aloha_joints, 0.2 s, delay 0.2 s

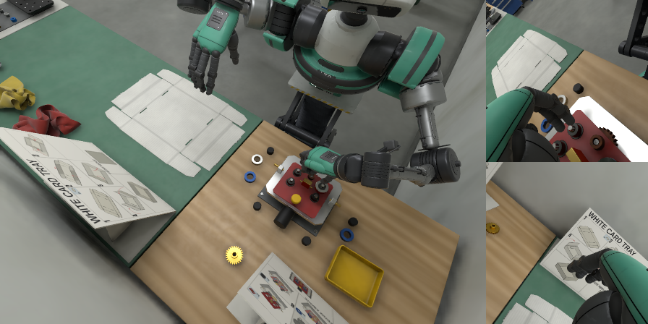R joints 120 52 -66 109 85 -104 54, 463 -179 360, 0 0 -100, 100 0 0, 96, tips 15 -12 123, 21 106 124, 4 106 125, -13 107 122, -28 104 102. L joints 67 39 -39 100 103 -102 -54, 444 122 144, 0 0 -100, 35 94 0, 48, tips 15 -15 124, 24 -78 125, 6 -78 125, -10 -40 66, -22 -39 59. Torso joints 219. Base. Camera 833 103 766, -42 -24 -87, -54 84 3
[1.170, 0.689, -0.679, 1.748, 1.794, -1.782, -0.941, 0.50, 0.015, -0.015, 0.124, 0.024, -0.078, 0.125, 0.006, -0.078, 0.125, -0.010, -0.040, 0.066, -0.022, -0.039, 0.059, 2.094, 0.915, -1.150, 1.911, 1.476, -1.813, 0.950, 1.00, 0.015, -0.012, 0.123, 0.021, 0.106, 0.124, 0.004, 0.106, 0.125, -0.013, 0.107, 0.122, -0.028, 0.104, 0.102, 0.219, 0.000, 0.000, 0.000]

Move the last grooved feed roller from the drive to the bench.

[1.168, 0.781, -0.712, 1.707, 1.850, -1.799, -1.093, 0.50, 0.015, -0.015, 0.124, 0.024, -0.077, 0.125, 0.007, -0.078, 0.125, -0.010, -0.040, 0.066, -0.021, -0.039, 0.059, 2.092, 0.916, -1.151, 1.912, 1.475, -1.812, 0.950, 1.00, 0.015, -0.012, 0.123, 0.021, 0.106, 0.124, 0.004, 0.106, 0.125, -0.013, 0.107, 0.122, -0.028, 0.104, 0.102, 0.219, 0.000, 0.000, 0.000]
